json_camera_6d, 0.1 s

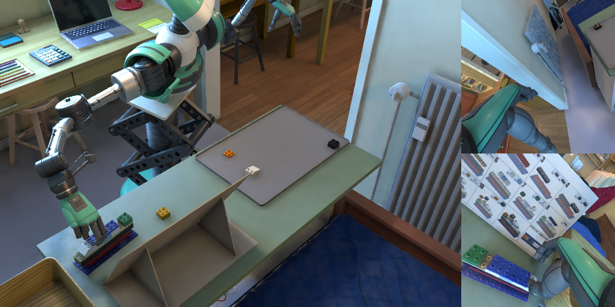R -377 220 1293, -2 77 64, 73 45 -51, 41, tips 14 18 124, 24 75 125, 6 75 125, -10 40 63, -22 39 58. L 234 -538 2066, -1 77 64, -92 -25 29, 96, tips 15 12 123, 21 -106 124, 4 -106 125, -13 -107 122, -28 -104 102. Base. Camera 1115, 1 -77 -64
{"right": {"position": [-0.377, 0.220, 1.293], "rotation": [0.683, -0.452, 0.574, 0.730, 0.449, -0.515], "gripper": 0.041, "thumb": [0.014, 0.018, 0.124], "index": [0.024, 0.075, 0.125], "middle": [0.006, 0.075, 0.125], "ring": [-0.010, 0.040, 0.063], "little": [-0.022, 0.039, 0.058]}, "left": {"position": [0.234, -0.538, 2.066], "rotation": [-0.384, 0.587, -0.713, -0.923, -0.254, 0.288], "gripper": 0.096, "thumb": [0.015, 0.012, 0.123], "index": [0.021, -0.106, 0.124], "middle": [0.004, -0.106, 0.125], "ring": [-0.013, -0.107, 0.122], "little": [-0.028, -0.104, 0.102]}, "base": [0.000, 0.000, 0.000]}

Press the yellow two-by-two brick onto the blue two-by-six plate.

{"right": {"position": [-0.327, 0.209, 1.308], "rotation": [0.693, -0.453, 0.561, 0.720, 0.457, -0.522], "gripper": 0.041, "thumb": [0.015, 0.018, 0.124], "index": [0.024, 0.075, 0.125], "middle": [0.007, 0.075, 0.125], "ring": [-0.010, 0.040, 0.064], "little": [-0.021, 0.039, 0.059]}, "left": {"position": [0.234, -0.538, 2.066], "rotation": [-0.384, 0.586, -0.713, -0.923, -0.254, 0.288], "gripper": 0.096, "thumb": [0.015, 0.012, 0.123], "index": [0.021, -0.106, 0.124], "middle": [0.004, -0.106, 0.125], "ring": [-0.013, -0.107, 0.122], "little": [-0.028, -0.104, 0.102]}, "base": [0.000, 0.000, 0.000]}
